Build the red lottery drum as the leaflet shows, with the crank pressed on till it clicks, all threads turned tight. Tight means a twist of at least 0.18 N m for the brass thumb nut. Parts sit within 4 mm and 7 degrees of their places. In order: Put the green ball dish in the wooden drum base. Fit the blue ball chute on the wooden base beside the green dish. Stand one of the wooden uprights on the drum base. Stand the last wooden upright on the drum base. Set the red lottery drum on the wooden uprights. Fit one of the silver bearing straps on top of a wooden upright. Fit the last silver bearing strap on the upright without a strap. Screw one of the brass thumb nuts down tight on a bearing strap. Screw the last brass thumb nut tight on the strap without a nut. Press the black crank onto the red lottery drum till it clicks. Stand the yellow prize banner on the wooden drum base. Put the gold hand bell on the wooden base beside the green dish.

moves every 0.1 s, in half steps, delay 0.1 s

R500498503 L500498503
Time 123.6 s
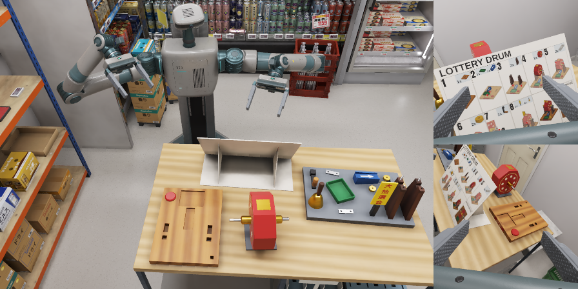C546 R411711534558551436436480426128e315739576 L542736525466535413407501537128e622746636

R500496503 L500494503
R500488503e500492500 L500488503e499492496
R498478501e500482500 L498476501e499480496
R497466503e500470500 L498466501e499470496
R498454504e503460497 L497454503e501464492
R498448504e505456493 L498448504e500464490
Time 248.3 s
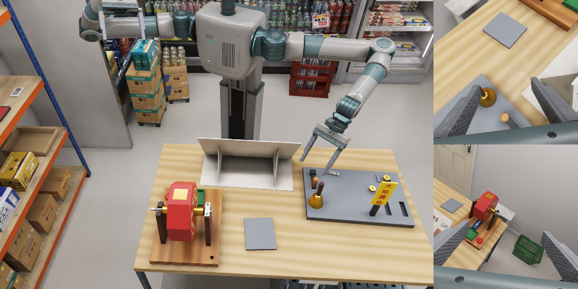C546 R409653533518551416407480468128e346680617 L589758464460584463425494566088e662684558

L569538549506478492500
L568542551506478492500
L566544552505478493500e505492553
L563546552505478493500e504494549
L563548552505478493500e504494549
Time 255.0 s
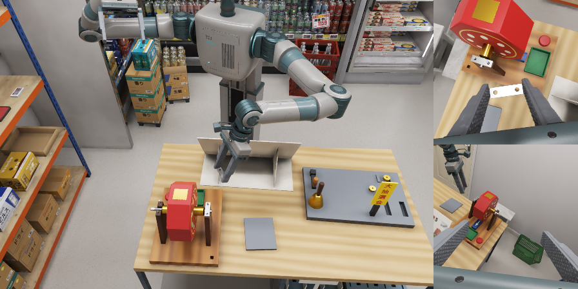C546 R409653533518551416407480468128e347680617 L492730435465593487463499593057e592684478

L376450465497524503500
L378448465497526503500
L380450464497528503500
L377456461498530504500
L379468460498530504500
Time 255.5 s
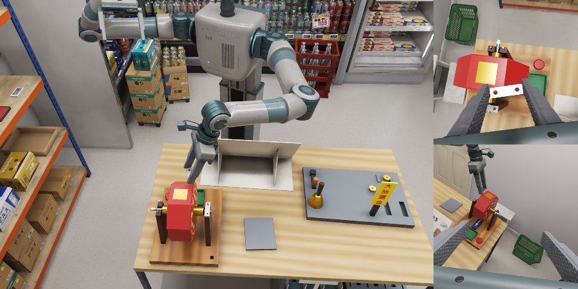C546 R409653533518551416407480469128e347680618 L463719426462592495484499599057e556678473

L387494463498528504500
L403520471497524503500
L427548477497518503500
L450566484497512503500
L473580489497508503500
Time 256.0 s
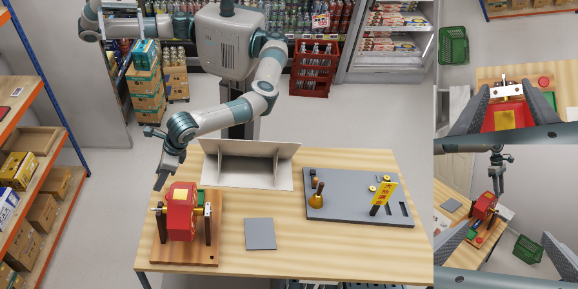C546 R408653533518551416407480469128e347680618 L442720420460591502502499600057e530676476

L486584493
L495586497
L500586500
L503576503500500500500
L503558503
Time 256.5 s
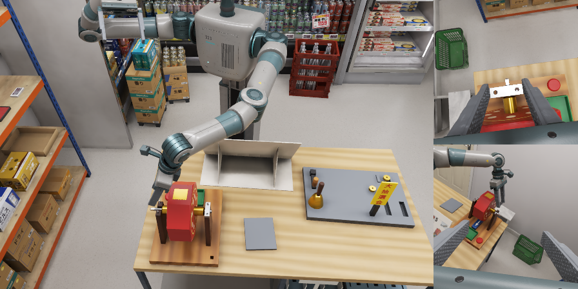C546 R408653533518551416407480468128e347680618 L437738418459591503506500600057e524686477

L505534503
hold
L505502503
hold
hold
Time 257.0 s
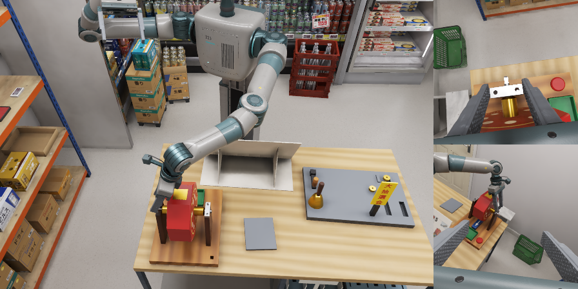C546 R408653533518551416407480468128e347680618 L437746418459591503506500600057e525691477

hold
hold
L507498502
hold
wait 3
L504498505
